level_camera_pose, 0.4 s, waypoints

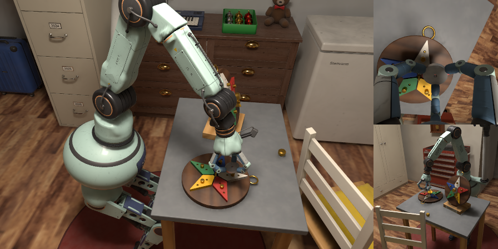R 151 730 648, 22 97 -12, -28 -6 -96, 41, tips 0 -29 133, 25 13 132, -25 14 132. Base. Camera 828, 0 64 77, 100 0 0
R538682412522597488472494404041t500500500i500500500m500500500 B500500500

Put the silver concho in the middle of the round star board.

R526690420501600500485500401026t500503499i494497497m506497497
